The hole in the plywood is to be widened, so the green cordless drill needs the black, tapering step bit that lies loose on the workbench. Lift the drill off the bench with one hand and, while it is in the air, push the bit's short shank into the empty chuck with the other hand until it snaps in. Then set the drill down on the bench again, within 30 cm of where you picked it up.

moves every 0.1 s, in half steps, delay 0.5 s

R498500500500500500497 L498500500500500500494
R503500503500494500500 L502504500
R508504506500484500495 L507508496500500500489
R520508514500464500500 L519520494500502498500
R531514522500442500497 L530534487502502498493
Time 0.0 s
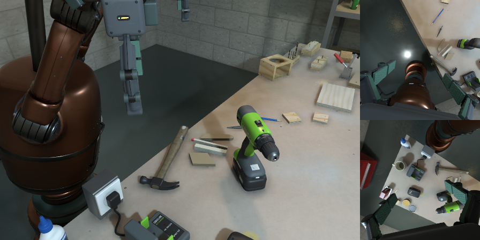C536 R475570369500600500489500599138e432546434 L497574512500600500511500401138e426550546

R544520531500420498500e484490502 L540548485501504496500
R554524539500402498497e481488496 L549558481501504496491
R559526542502392498500e482488492 L555564480501504494500
R563526543502386498500e489492486 L556566477501504494491
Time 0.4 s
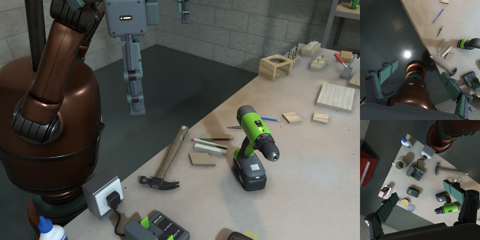C536 R476570370500600500483500599133e432546435 L498575512500600500511500401127e426550546

R563528543502386498500e494494483 L558568477501504494500
R563528545502386498495e498496480 L556568477499504494491
R561528546502386498500e512506489 L557566479499504494500
R561528546502386500495e522510489 L557566479499506494492
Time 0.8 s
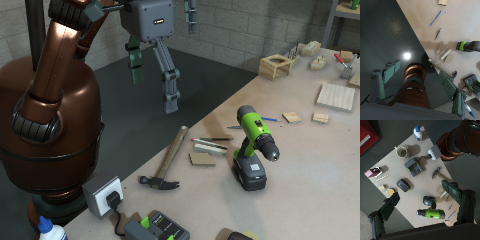C536 R484574375500600500440500580127e430545435 L505583509502600500509500400115e430553545

R561528546502386500500e533518499 L559566479501506494500
R563528543502386500500e536522498 L558566477500504492491
R563528543502386500500e538524498 L558568477500504492500
R563528543502386500495e543530499 L557566479500504492491
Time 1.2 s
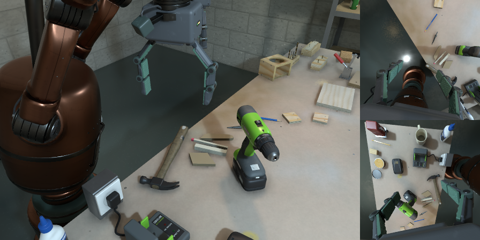C536 R495579382500600501403500524122e429544432 L514595505505600500507500400102e435558543

R563528543502386500500e540530495 L556568477501504494500
R561528544502386500496e545534500 L559566479501504494492
R561528544500386500500e542532497 L558568477501504494500
R561528544500386500497e547538500 L556566477499504494492
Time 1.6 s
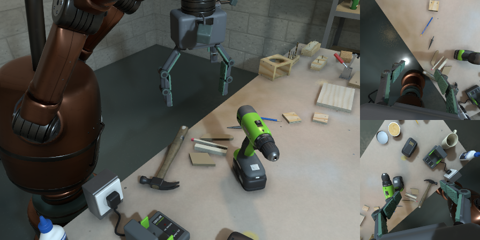C536 R506584389499600502410500457119e434547431 L524606501508600500504500400090e441563540

R563528545500384500500e547538491 L556566477499506494500
R563528543502384500497e552546493 L556566477501506494496
R563528543502386500500 L555570480501504494500
R561530544500386500497 L549572481501504494500
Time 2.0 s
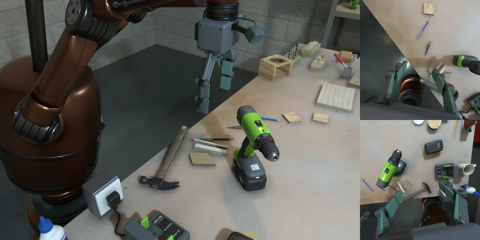C536 R517588396497600501457500410111e441552430 L534618497511599500501500400078e447570535

R561528544500386500500e554558478 L540576485
R561528546500386500500e560570466 L532580487499504494496
R561536542500386500500e561576462 L525584490
R558548540500386500500e552570474 L519588494499502496500
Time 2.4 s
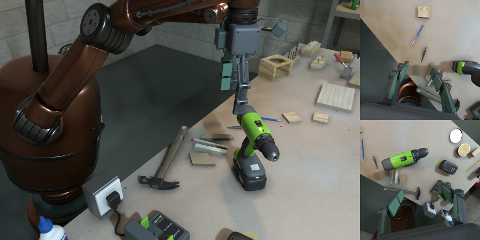C536 R528593404497600499524500403105e450559429 L544629493514599500498500400071e453580528

R551556536500390500500e537554508 L513582495
R542560532500400500497e523530540 L512576497
R532552526500420500500e507516552 L510560498500502498500
R522540516500444498500e502502547 L505542497
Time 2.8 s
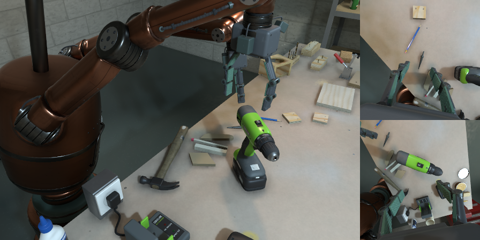C536 R539598411498600497580500439102e459569425 L551643490517599499496500400067e457590523

R512524508498466498500e498498529 L502524498
Re500498516
hold
hold
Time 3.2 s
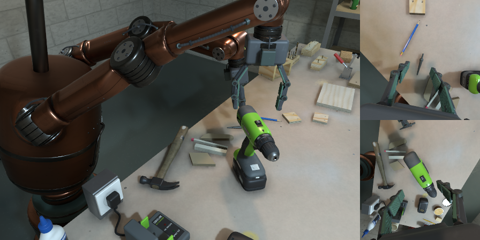C536 R548608417500600496600500498102e466579424 L553657489518598499496500400067e460594526

hold
hold
hold
L500498500
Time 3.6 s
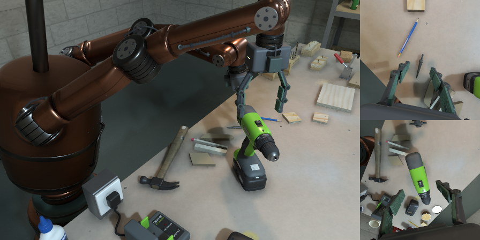C536 R550612418501600495598500519100e467579430 L554662488519598499495500400067e460596527

R498498500500500500489 L500498500500500500485
R499502504 L500504500
R498510509500498500484 L500510500500500500472
R499522513 L502520498
R496536517500498500494 L504532499500500500480e503510495
R496550517500498500500 L505544497
R496564511 L507550496
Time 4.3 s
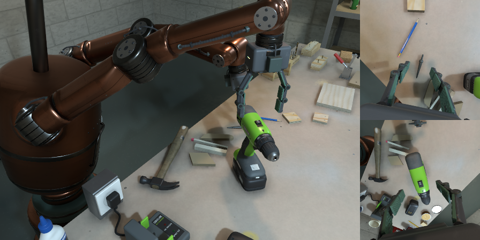C536 R550612418501600495598500519098e467579430 L554661488519598499495500400066e460596527

R497568507 L507550496
R498564502 L508542498
R498552500 L506532501
R498540498 L502522500
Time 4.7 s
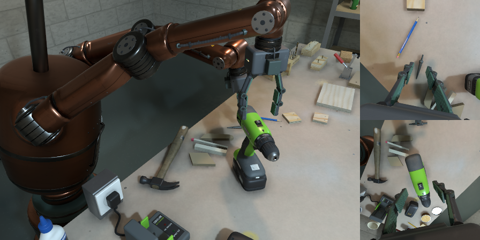C536 R550615420501600495598500520079e466579436 L554664488519598499495500400037e461598527

R500528498 L502514500
R500516500500500500460 L500510500500500498466
R500508500500500500460
R498502500500500500460 L500504500
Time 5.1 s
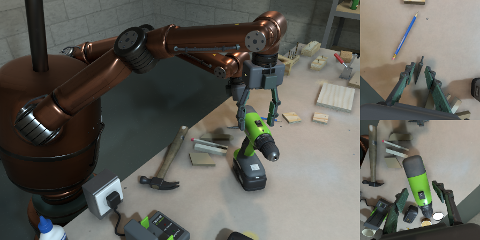C536 R550627422501600495598500520078e464580446 L556673488518598499495500400034e462602525

R498502500500500500460
R500502500500500500460
R498500500500500500460
R498500498500500500490
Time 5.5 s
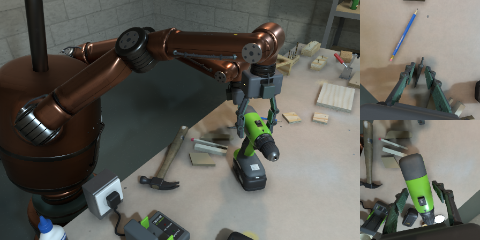C536 R550633421501600495598500520078e464581449 L556676488519598499495500400033e463604525

R498500498500500500490
R498500498500500500490
hold
hold
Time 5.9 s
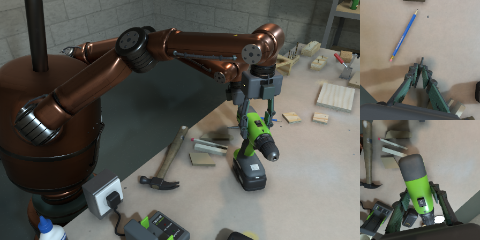C536 R550633422501600495598500520057e464581449 L556676488519598499495500400016e463604526

R498494500 L498492500
R498484500 L498478500
R498468498 L498452500
R496448499500502500500 L494426501500502500500
R494430501500510498500e501490475 L484410502500508500500e486460493
R489420507500522498500e498488474 L474406504500514502500
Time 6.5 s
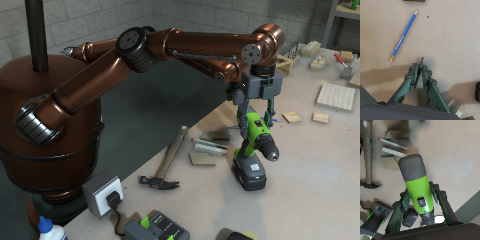C536 R550633421501600495598500520056e464581449 L556676488519598499495500400015e463604526

R484432512500540498500e495490487 L464412506500520502500
R481450515500558498500e492490500 L456420504500524502500
R475470518500574498500e490496521 L448426504500528502500
R471478519500584500500e488498527 L446428506501530504500
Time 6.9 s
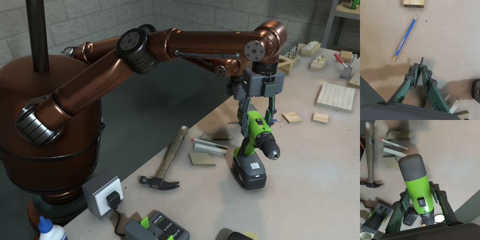C536 R550630421500600495598501520056e465581447 L556669487519598499494500400015e462602526

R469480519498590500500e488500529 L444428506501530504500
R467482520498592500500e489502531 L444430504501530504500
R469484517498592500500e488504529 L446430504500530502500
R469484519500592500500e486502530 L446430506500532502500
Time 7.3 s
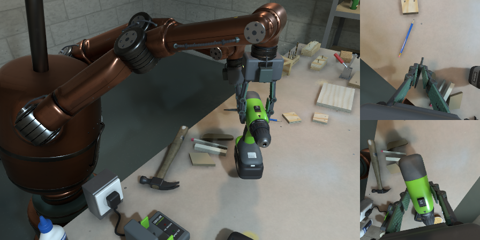C536 R548621423500600496600500494056e464579445 L551654488518598497483500402015e459591529

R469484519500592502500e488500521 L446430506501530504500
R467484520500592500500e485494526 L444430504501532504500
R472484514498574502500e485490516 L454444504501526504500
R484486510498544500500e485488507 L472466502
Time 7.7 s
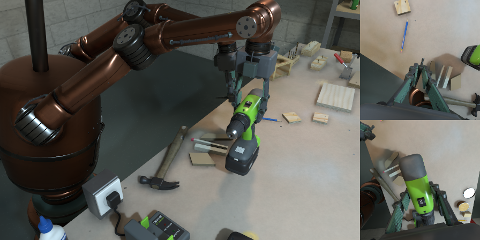C536 R544619426498600496582500443056e463579451 L542642489516599494465500406015e454580537

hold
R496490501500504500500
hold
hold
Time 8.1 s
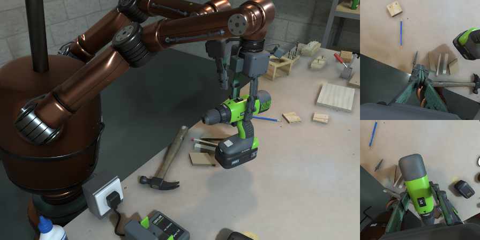C536 R539618429496600498540500408056e461579456 L533631490514599492449500414000e449573543

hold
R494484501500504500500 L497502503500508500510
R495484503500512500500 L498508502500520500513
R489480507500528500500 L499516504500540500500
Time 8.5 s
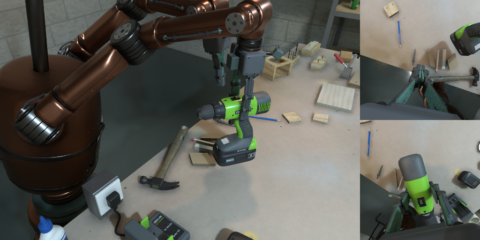C536 R538618430495600498528500404056e459578458 L531628490512599492445500417000e448571545

R482478510500546500500e490496508 L499522506500560500515
R475478516500568500500e481488515 L502530508502578502500
R471482517500584500500e471480519 L502536510502590502507
R467484520500594500500e473486527 L504540509502598500500
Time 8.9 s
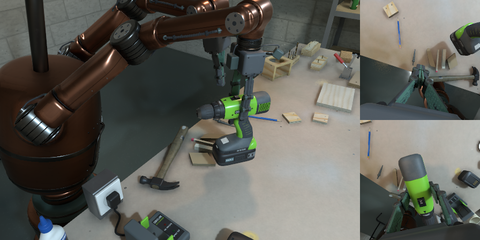C536 R538618430495600498527500404056e459578458 L531628490512599491443500418001e448571545

R466486520500596502500e474490528 L502542510502602500510
R466484520500598502500e476496530 L503540512502602500500
R466484520500598502500e469486525 L502542510502602500510
R467486518500594500500e469488527 L502542510502602500500
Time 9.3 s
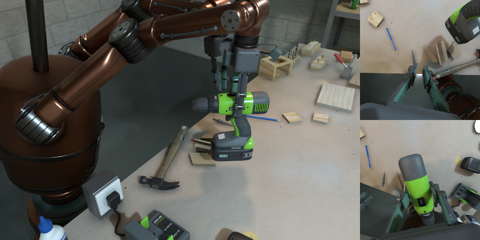C536 R535616432495600500497500400056e458578460 L532633491508599489418500443021e451575548

R469488517500586500500e474494528 L502542510502602500510
R476486513500568500500e482500522 L504540509502602498500
R482488510500550502500e489506517 L502540510502602498510
R489488505500528502500e494504508 L504540509502602498500
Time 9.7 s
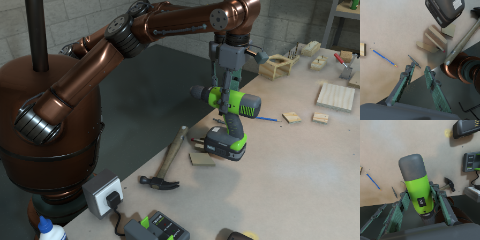C536 R530616435496600503442500418056e454576465 L533640493500599487400500499034e456584548

Re497502503 L504540509502600498509
R496488501500504500500 L505542511502600498500
L502540510502602498509
L502538508501602496500e509524496
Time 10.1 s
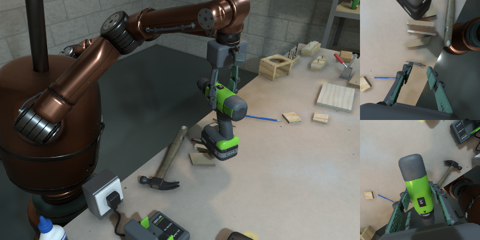C536 R526615438498600504411500455056e449575471 L534647494494599490417500556048e460592546

L501536506501600496500
L501532504501592496500
L498526502500582498500
L498516502500562498500
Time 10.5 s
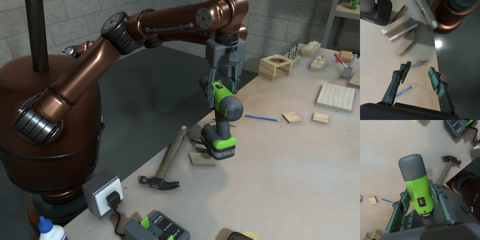C536 R525615438498600504407500463056e449576472 L535655496490599496464500593060e463598542

L498510500500542498500
L498504500500522500500
L496500501500510500500
L496498501
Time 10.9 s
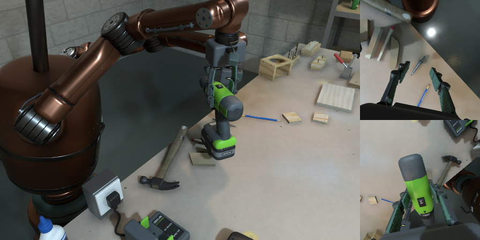C536 R525615438498600504407500463056e449576472 L536661497492600502521500598066e464603542

hold
hold
hold
hold
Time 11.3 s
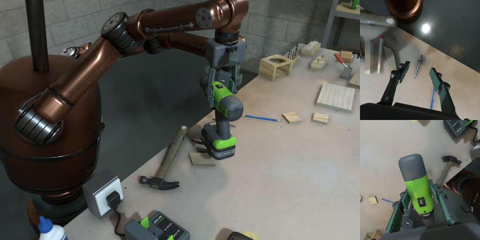C536 R525615438498600504407500463056e449576472 L536663497492600504544500590066e465605543

hold
hold
R494488501 L496496501
R492486502 L496494501
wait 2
L496498499
hold
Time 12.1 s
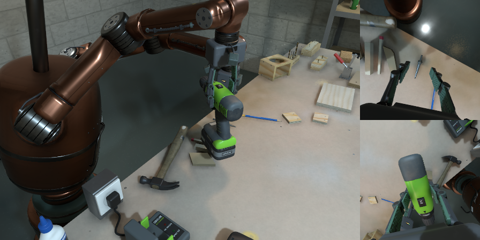C536 R525615438498600504407500463056e449576472 L536663497492600504544500590066e465605543

hold
L498498500500500500494
L498500500500500500488
L498506500e498498500
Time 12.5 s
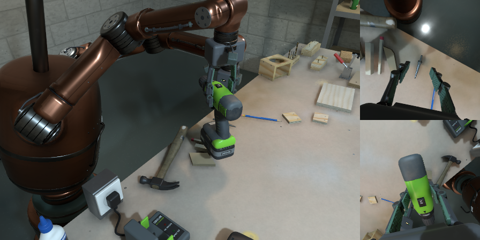C536 R525615439498600504407500463056e449576473 L535663497492600504544500590066e465605543

L498510498500502500489
L498512498
L498514498500502498494
L498516498
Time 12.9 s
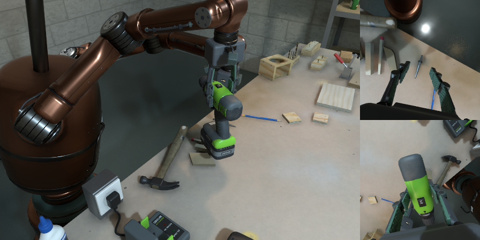C536 R525615439498600504407500463056e449576473 L535663497492600504544500590063e465605543

L498516498500500498495
L496514499500500500500
L496514499500500500496
L496514501
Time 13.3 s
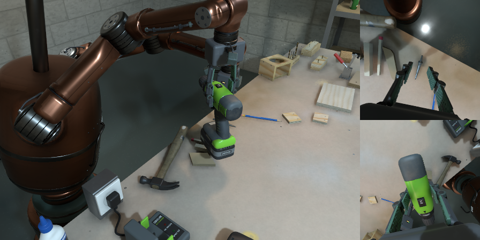C536 R525615439498600504407500463056e449576473 L535665497492600504545500589048e465605543

L496514501500500500497
L496512501
L496512501
L496512501
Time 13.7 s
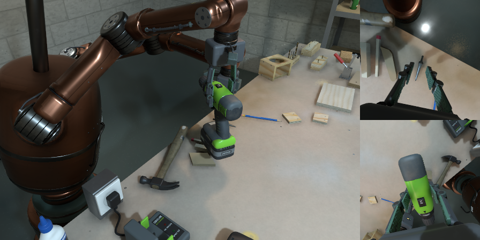C536 R525615439498600504407500463056e449576473 L535668497493600504545500589039e465607544

L498510500
L498508500
L498506500
L496506501
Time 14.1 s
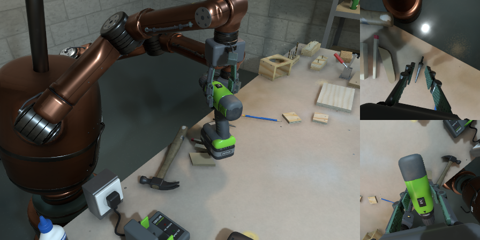C536 R525615439498600504407500463056e449576473 L535671497493600504545500589034e466608545

hold
L497504503
hold
L498504500
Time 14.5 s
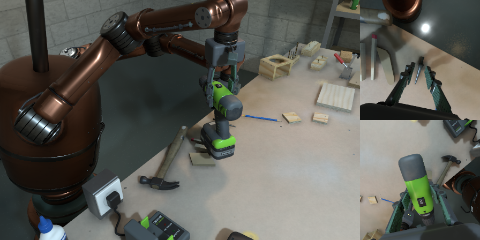C536 R525615439498600504407500463056e449576473 L535673497493600504545500589034e466609545

L498504500
L496504501
L496502501
L496502501
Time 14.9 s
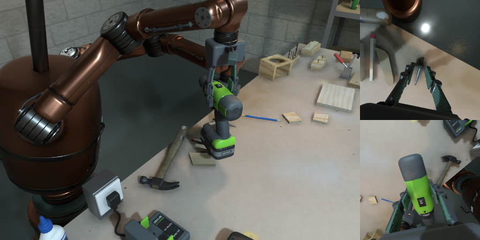C536 R525615439498600504407500463056e449576473 L535674497493600504545500589034e466610546

hold
hold
L498498500500500500466
hold
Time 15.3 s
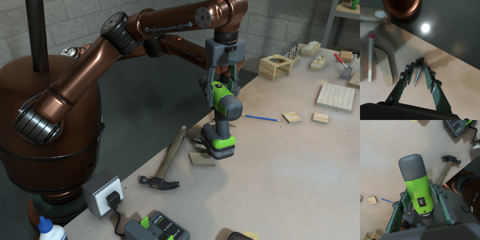C536 R525615439498600504407500463056e449576473 L535675497493600504545500589034e466611546

hold
hold
hold
L498498500
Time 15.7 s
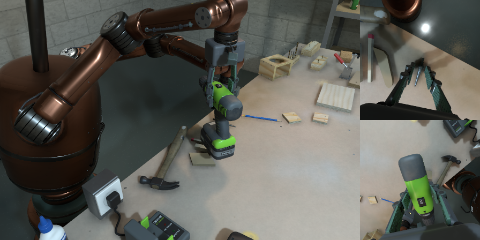C536 R525615439498600504407500463056e449576473 L535676497493600504545500589034e466611547

hold
hold
hold
hold
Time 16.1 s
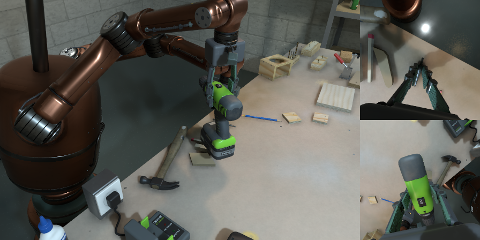C536 R525615439498600504407500463056e449576473 L535676497492600504545500589016e466611546

L496488501e498488498
L496474501
L496448499500498498500
R496488499 L494426499500492500500
L485404499500476498500
L477390497500458498500e482436500
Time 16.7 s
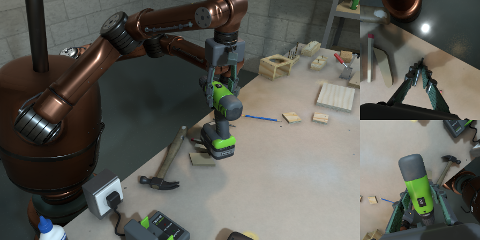C536 R525615439498600504407500463056e449576473 L535676497492600504545500589015e466611546

L464384496500434498500e477428515
L454382494500414498500e470424521
L447382493500402498500e465422526
L445384494500396498500e460418523
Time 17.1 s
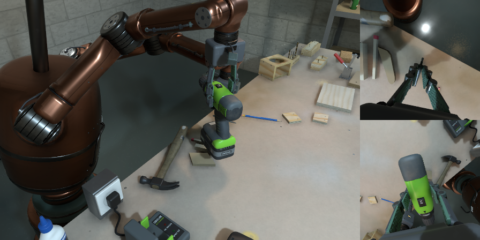C536 R525615439498600504407500463056e449576473 L534669497493600504544500590015e465607546

Re496494499 L445384492500392498500e457418518
L445388492502392498500e453420510
L445398492502392498500e453424509
L445410494502392498500e452428507
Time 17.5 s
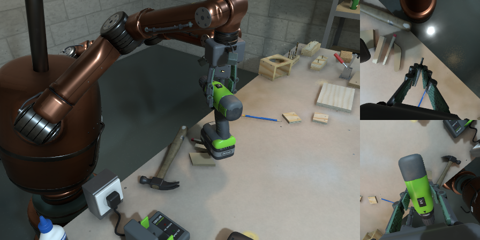C536 R525615438498600504407500463056e449576473 L530651496494600501512500599015e462596548

L445428494502390500500e451436509
L445442494502390500500e452440507
L445454494504392499500e453444502
L445460492504394499500e454446498
